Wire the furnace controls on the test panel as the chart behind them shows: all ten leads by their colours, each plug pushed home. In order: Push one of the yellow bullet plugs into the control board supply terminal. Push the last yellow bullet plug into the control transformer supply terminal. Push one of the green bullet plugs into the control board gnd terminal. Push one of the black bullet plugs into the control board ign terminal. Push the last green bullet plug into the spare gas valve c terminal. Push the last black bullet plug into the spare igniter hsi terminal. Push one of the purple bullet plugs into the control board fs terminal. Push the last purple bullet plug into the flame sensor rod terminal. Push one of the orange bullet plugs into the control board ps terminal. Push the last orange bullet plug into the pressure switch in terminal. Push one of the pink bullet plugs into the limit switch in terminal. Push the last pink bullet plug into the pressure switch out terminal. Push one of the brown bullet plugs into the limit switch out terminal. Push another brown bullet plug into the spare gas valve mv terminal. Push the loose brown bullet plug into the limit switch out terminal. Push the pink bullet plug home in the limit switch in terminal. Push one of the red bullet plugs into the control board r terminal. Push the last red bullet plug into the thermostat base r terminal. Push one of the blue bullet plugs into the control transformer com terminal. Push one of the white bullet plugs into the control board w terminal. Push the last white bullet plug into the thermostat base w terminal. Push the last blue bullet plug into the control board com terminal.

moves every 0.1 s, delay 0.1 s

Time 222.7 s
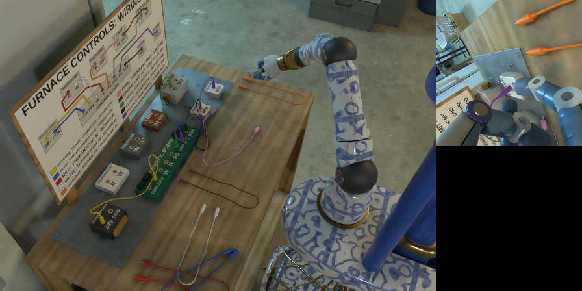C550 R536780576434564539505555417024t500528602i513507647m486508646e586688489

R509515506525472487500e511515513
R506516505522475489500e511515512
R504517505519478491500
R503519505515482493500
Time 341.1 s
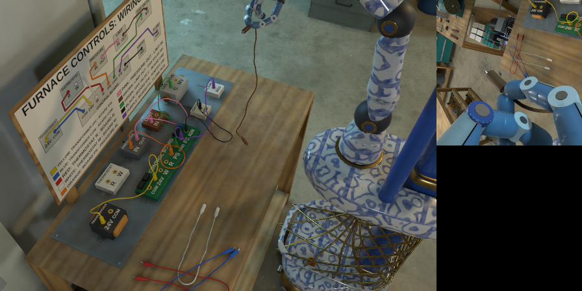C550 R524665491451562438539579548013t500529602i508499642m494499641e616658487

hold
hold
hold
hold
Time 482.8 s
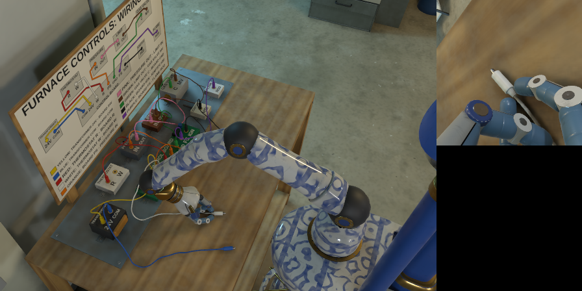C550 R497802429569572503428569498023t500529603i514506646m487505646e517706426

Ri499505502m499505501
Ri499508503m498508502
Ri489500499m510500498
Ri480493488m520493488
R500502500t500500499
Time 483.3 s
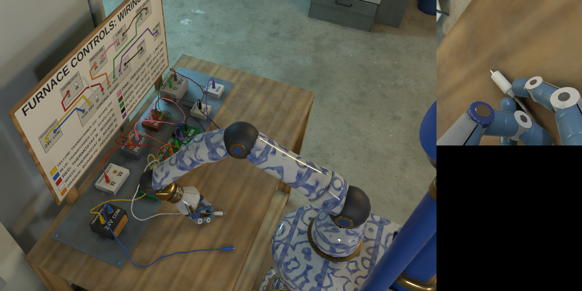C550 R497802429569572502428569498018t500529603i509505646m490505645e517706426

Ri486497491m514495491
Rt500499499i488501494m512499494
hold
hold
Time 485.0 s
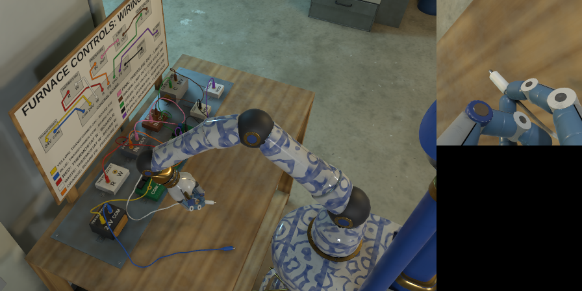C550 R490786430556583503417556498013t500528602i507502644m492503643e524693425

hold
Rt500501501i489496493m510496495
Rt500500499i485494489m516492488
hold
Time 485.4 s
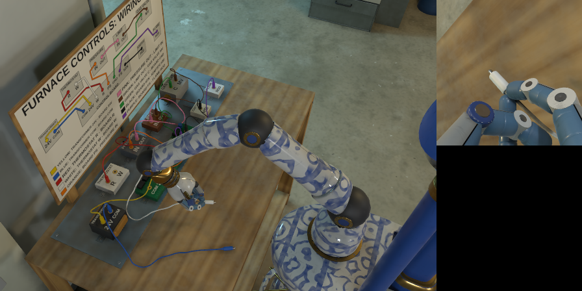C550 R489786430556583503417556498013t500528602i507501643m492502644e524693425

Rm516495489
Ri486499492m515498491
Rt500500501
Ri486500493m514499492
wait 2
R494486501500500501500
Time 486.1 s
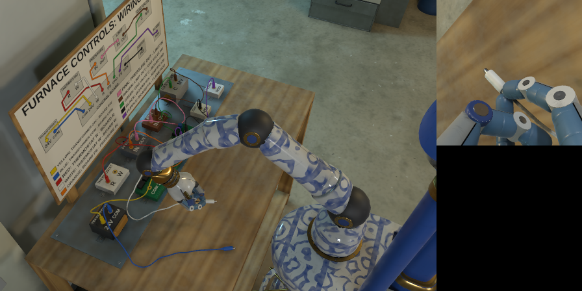C550 R489786430556583503417556498013t500528602i507497642m493499642e524693425

R487471502501500504500
R478460504502501510500
R469456505502502516500
R460457507502502524500
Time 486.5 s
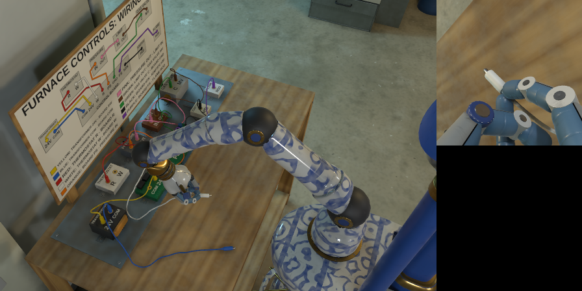C550 R484776431550587504413550499013t500528602i507498642m493499642e527689423

R453462508503502529500
R451470510503501532500
R451479512503501533500
R453489517502501533500
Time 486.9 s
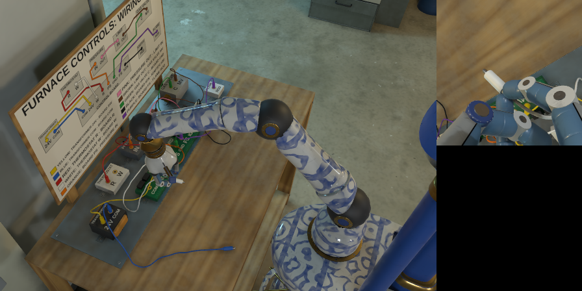C550 R464760435513599506401513503013t500528602i507498642m493499642e535681422

R455497521501501534500
R456505526501501534500
R457511531501501534500
R457519535500501534500
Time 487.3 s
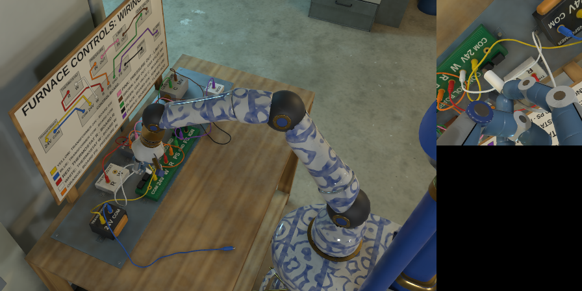C550 R443758443466594509406466504013t500528602i507498642m493499642e541677425

R457526538499501533500
R461532536499501528500
R466535530499501522500
R473535521499501515500
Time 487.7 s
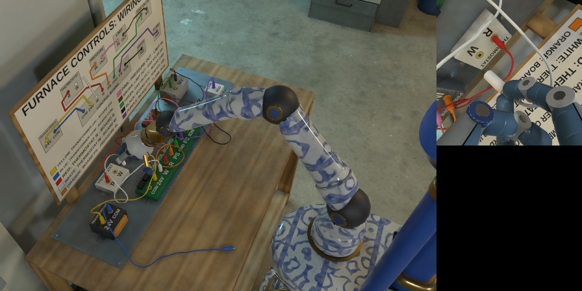C550 R423767458430571509429429506013t500528602i507498642m493499642e538686438

R480532513500501508500
R487526507500500504500
R493520503
R498512502
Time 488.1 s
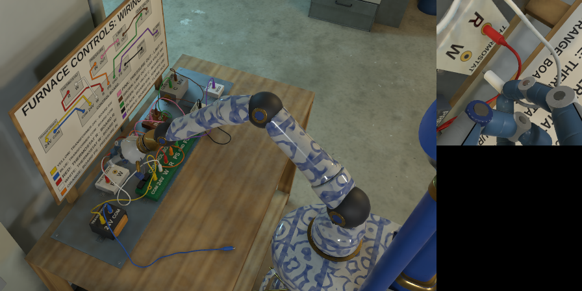C550 R413779465421561509440421507013t500528602i507498642m493499642e532700447

hold
R500501499
hold
R500501500
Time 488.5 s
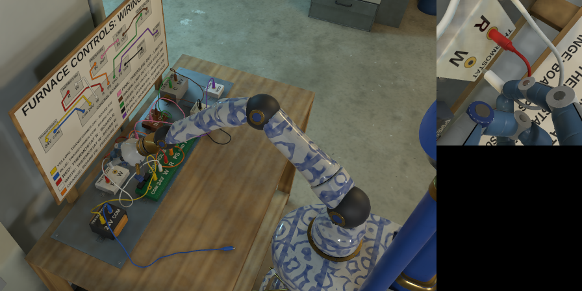C550 R413782466421560509440420507013t500528602i507498642m493499642e531703448

R502506501499500500500
R504510503
R503507502499500500500
hold
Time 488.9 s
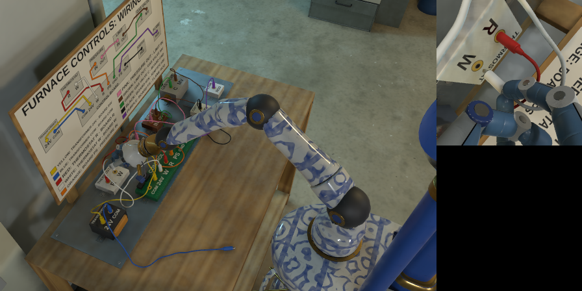C550 R414785466421560508440420508013t500528602i507498642m493499642e532704449

hold
hold
R499501501
R499502501501500500500
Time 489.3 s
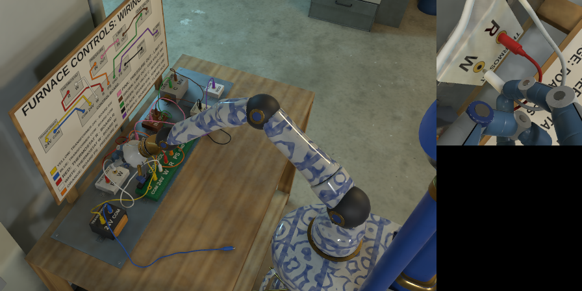C550 R414785466421560508440420509013t500528602i507498642m493499642e532704449

R499504501
R499505501
R499505501
R499505500
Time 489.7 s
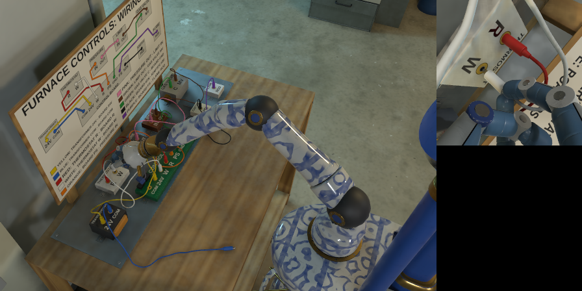C550 R413787467421560508440420508013t500528602i507498642m493499642e531706450

R502507499
R504510500
R504512500
R502513500t500500501
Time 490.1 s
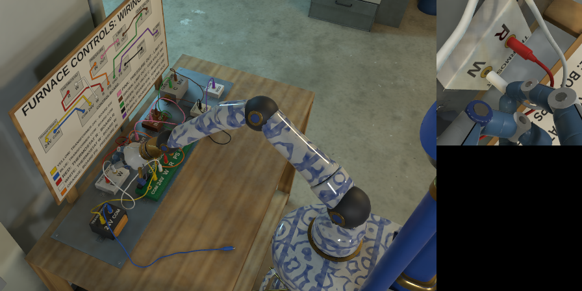C550 R414788467420560509441420508012t500528602i507502643m494503642e531707450

R503513499500500499500i486494491m513493491
R504513499t500500499i486491490m513491490
R502511499i486492491m513491491
R499507500m514492491
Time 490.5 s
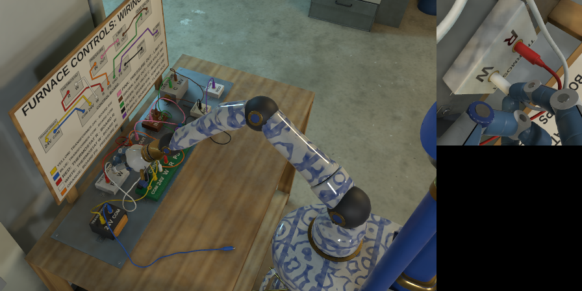C550 R415790466420559509441419507014t500528602i507505643m493506643e531707450

R497504501
R496500501
R496497500
R497496500
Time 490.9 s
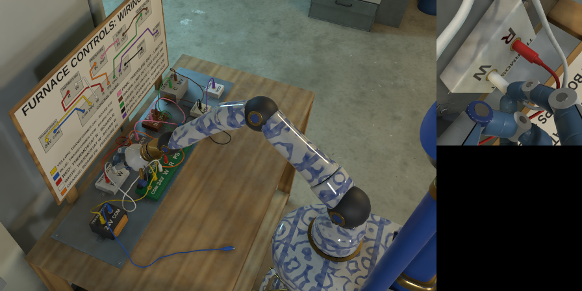C550 R414790467420560509441420508012t500528601i507501643m493502642e531707450

R498496500
hold
hold
hold
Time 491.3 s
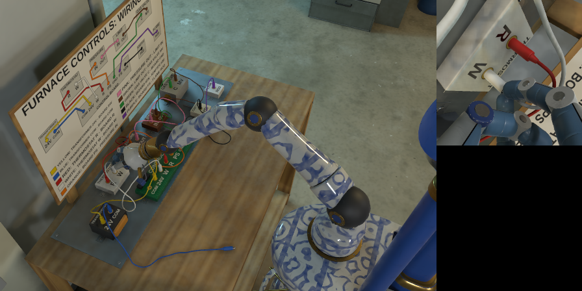C550 R413789467421560509440420508012t500528601i507498642m493499642e531707450

Ri507504502m493504502
Ri512507502m488507502
Ri511507501m489507501
Ri512508503m488508503
Rt500500501i502504503m498504503
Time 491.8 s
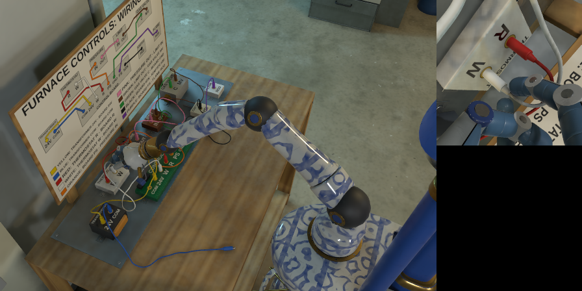C550 R413788467421560509440420508023t500528601i515503643m485504643e531707450

Ri498503503m502502503
Ri495501502m505500502
Ri495500501m505500501
Ri497500500
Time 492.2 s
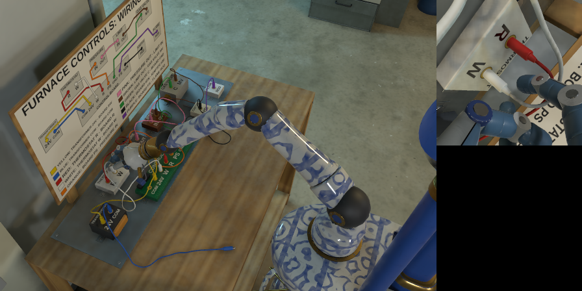C550 R413788467421560509440420508027t500528602i516508646m483508646e531707450

hold
hold
R508494499
R517488496
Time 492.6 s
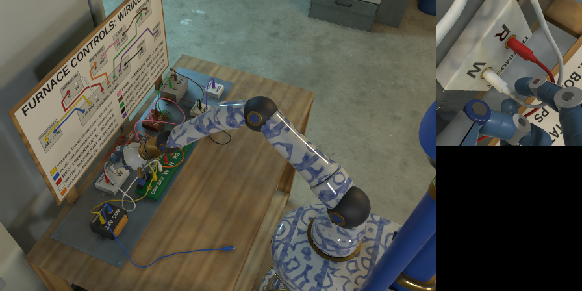C550 R414788467421560509440420508024t500528602i514507647m486508647e531707450

R528480492
R535476485501500497500
R542475473502499491500
R545477463503499483500
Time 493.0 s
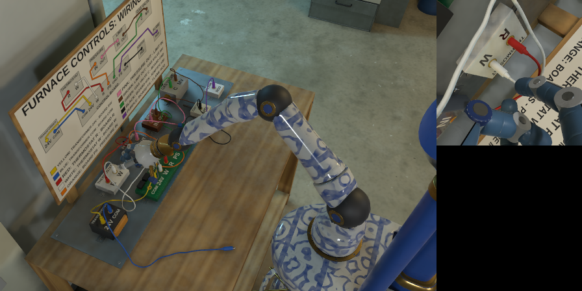C550 R426780462422562509438422507024t500528602i514507647m487508647e538694447

R544483457504499475500
R541488454504499469500e503467440
R537493456503499466500e498483454
R533496461502500465500
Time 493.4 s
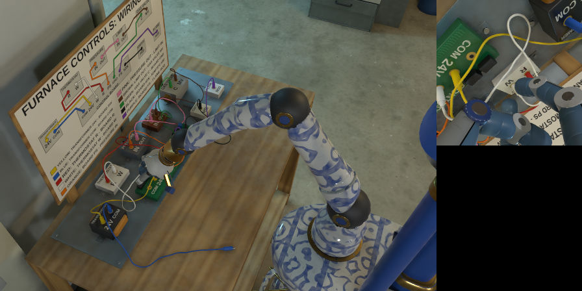C550 R445774443449585512415448501023t500528602i514508647m487508647e543675425

R529499463502500465500
R527500465501500465500
R526501466501500465500
R525503466500500465500
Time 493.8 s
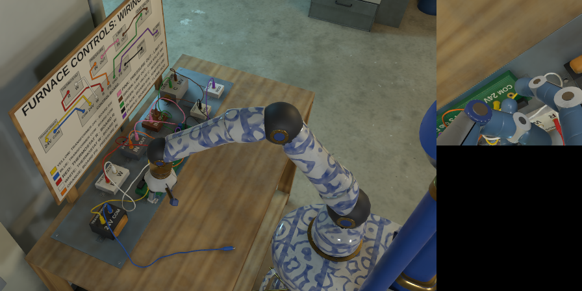C550 R459775428494599514400494500024t500528602i514508647m487508647e537676414

R527505465499500465500
R529508463498499465500
R533513461497499465500
R537518458497499466500
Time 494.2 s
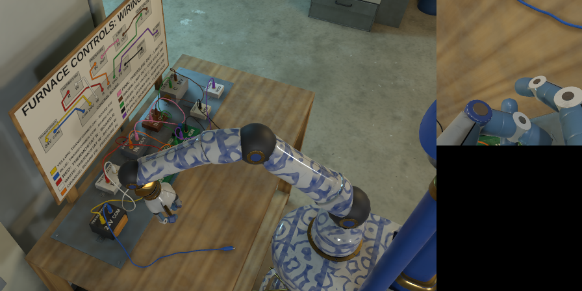C550 R473777413542590512409542499023t500528602i514508647m487508647e524688409

R538523461496499470500
R537527465496499476500
R532528473497499484500
R526526479498499491500
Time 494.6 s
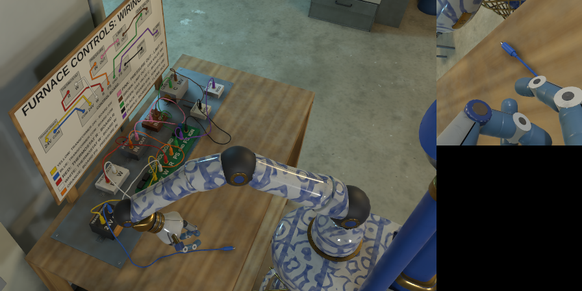C550 R489787397572568510432573494024t500528602i514508647m487508647e514702403

R518520487
R512514492
R506507496499501500500
R502502499
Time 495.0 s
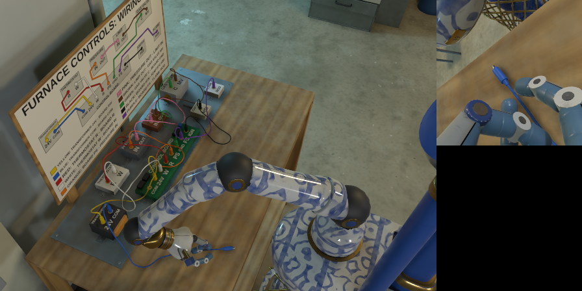C550 R497795392576564510436576493023t500528602i514508647m487508647e512705401

hold
hold
R506503505
R513507510
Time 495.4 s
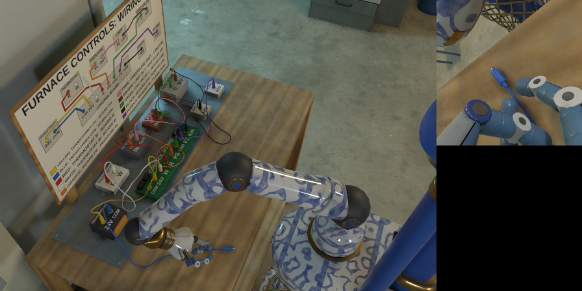C550 R497795392576565509436576493024t500528602i514508647m487508647e512706401

R518511513500501500500
R518514514
R512514510
R506512504
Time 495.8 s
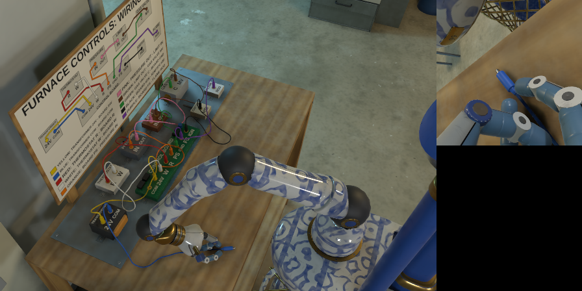C550 R504800398576564508436576494023t500528602i514508647m487508647e513703404

R502507501
R501504501i500503501
Ri501507502m499506502
Ri501511503m498510503
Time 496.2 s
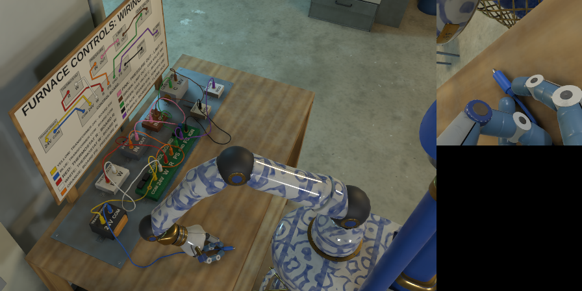C550 R505803398576564508436576494020t500528602i513504645m488504645e513704404

Ri490502499m511501498
Rt500500499i479495488m520494487
hold
Rt500501500i486498491m513496491
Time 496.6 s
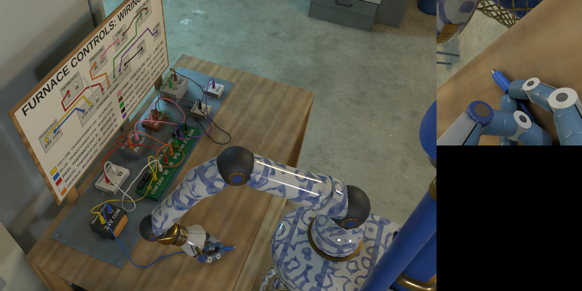C550 R505803398576565508436576494013t500528601i508502644m493503643e513704404

Ri487500494m512500494
R500499500t500500501i488501494
Rm512500495
hold
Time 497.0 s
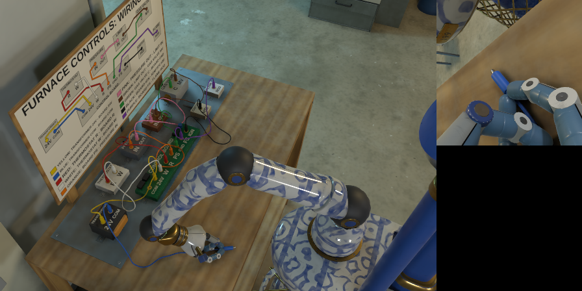C550 R505803398576564508436576494014t500529602i508502643m493502643e513705404

hold
Rt500500499m511499494
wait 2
R500492500
R499484501
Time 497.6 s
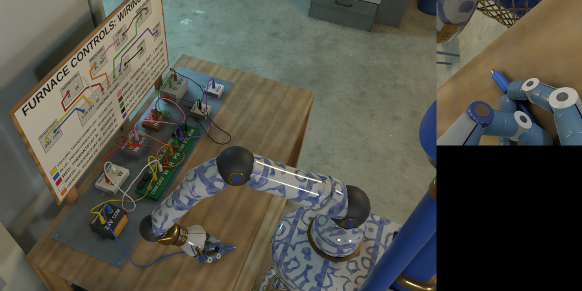C550 R505803398576564508436576494014t500528601i508502643m493502643e513705404

R496475504
R492470507
R488471510
R486476512
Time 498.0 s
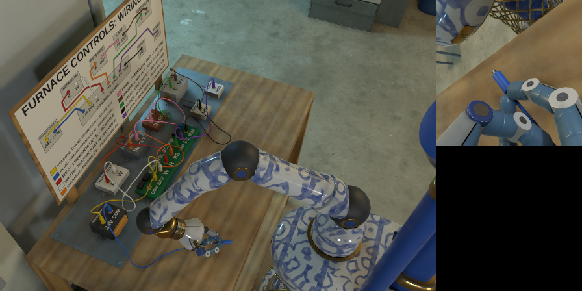C550 R503793400576565508435576494014t500528601i508502643m493503643e516699405

R491486508
hold
hold
hold
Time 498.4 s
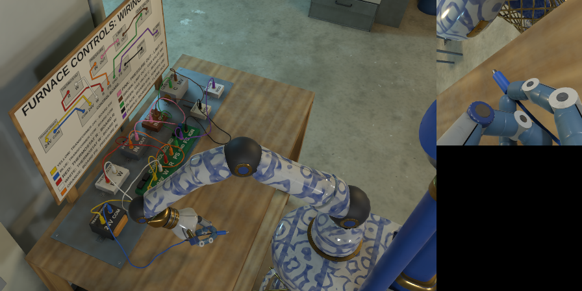C550 R499787403576565508436576494014t500528601i508502643m493503643e517698406

R500500501i489496494m511496494
Ri484493488m516492488
Rt500500501
Rm516495489
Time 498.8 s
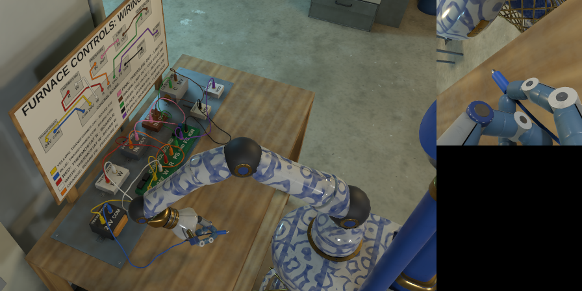C550 R499787403576565508436576494013t500528601i508501643m493501643e517698406

Ri484499491m515498491
Rm515499491
hold
hold
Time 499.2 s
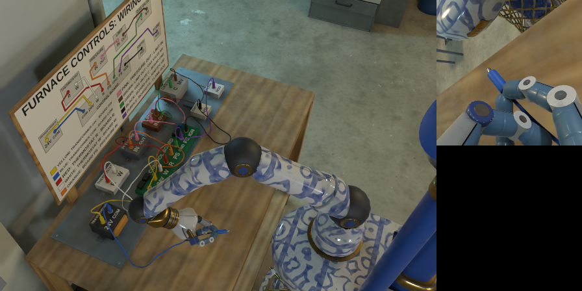C550 R499787403576564508436576494013t500528602i508498641m493498641e517698406

hold
R496489504501501505500
R492479508502501510500
R490475510504502517500
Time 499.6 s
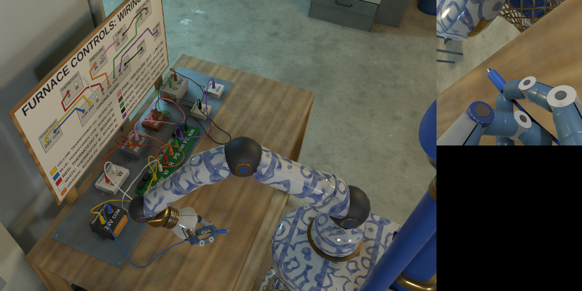C550 R498785404574566508434575494013t500528602i508498641m493498641e518696406

R489477510506504523500
R487477513508507527500
R484476516509510529500
R476476522510514529500
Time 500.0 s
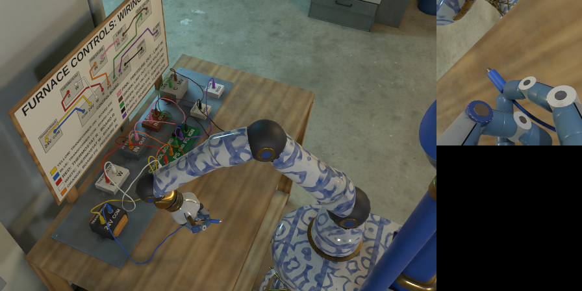C550 R493776409551585511414551504013t500528602i508498641m493498641e531681406

R470477527512516527500
R465482531512518526500
R462488533511519527500
R460494535509519528500
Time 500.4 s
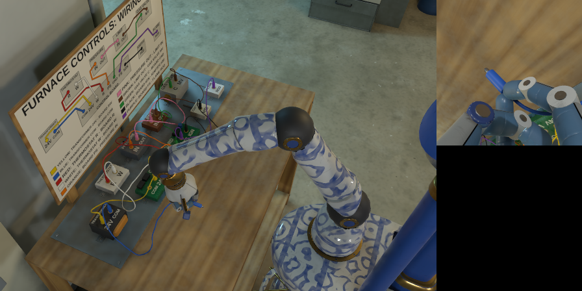C550 R480767420517597518406510531013t500528602i507498641m493498641e543671405

R460499535508518529500
R463504533507516529500
R466508531508513529500
R472511526511508528500
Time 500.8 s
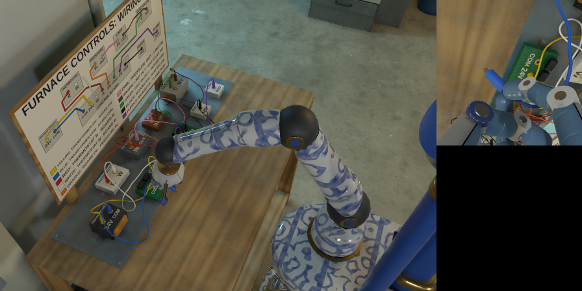C550 R462766435483594529422470554013t500528602i507498641m493498641e544670405

R478512520513503527500
R485512512513500522500
R490513508511498516500
R491513507510497513500
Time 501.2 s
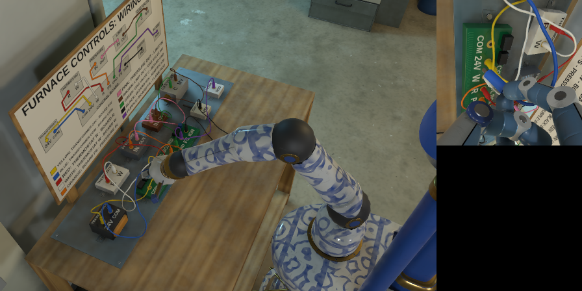C550 R451770444454577544443436552012t500528602i507498641m493498641e541673394

R489514508509497511500
R487515508509498510500e469568429
R489515507507498506500e476558453
R493513504
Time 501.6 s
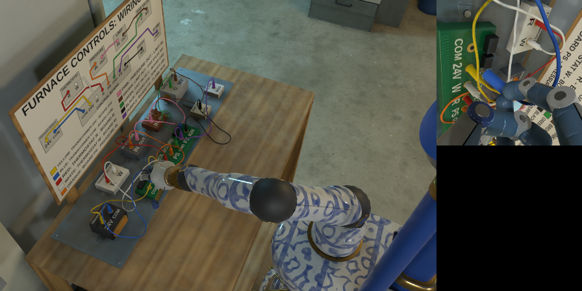C550 R447777448442564550453423543012t500528602i507498641m493498641e529691367

R497509503
hold
hold
hold
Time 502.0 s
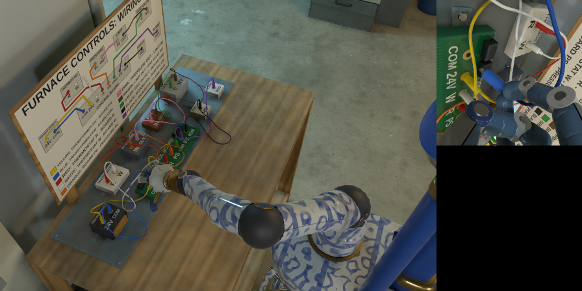C550 R445781449440561552454421540012t500528602i507498641m493498641e525700362

R496501504
R492504507
R492509507501500500500
R495512504
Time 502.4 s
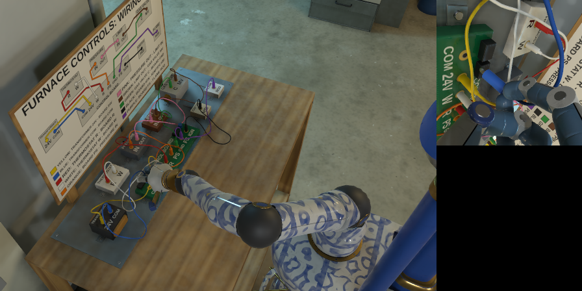C550 R443782450440561552454421539012t500528602i507498641m493498641e524701363

R498512501
R501510500
R501506500
hold
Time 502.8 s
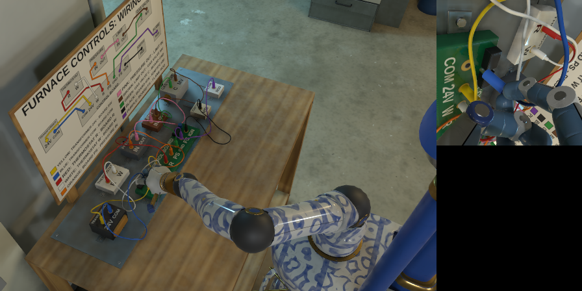C550 R442787451440560552454420539012t500528602i507498641m493498641e521707362

hold
hold
R501502500
R503503499
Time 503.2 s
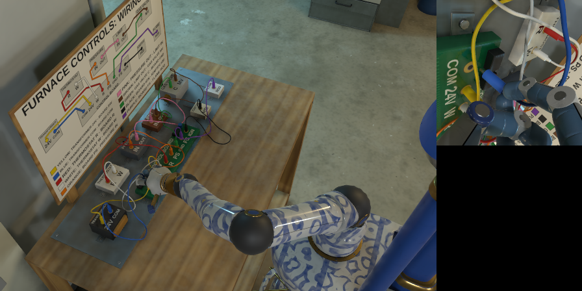C550 R442787451440560552454420539012t500528602i507498641m493498641e521708362

R505502497
R506501496
R504502498
R501504500
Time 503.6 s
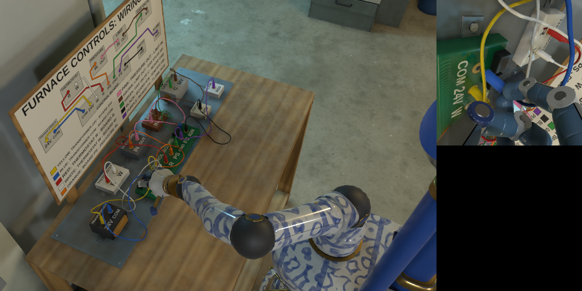C550 R444788450440560552454420539012t500528602i507498641m493498641e521709360

R500503502
R499502503
R499501503
R499502503
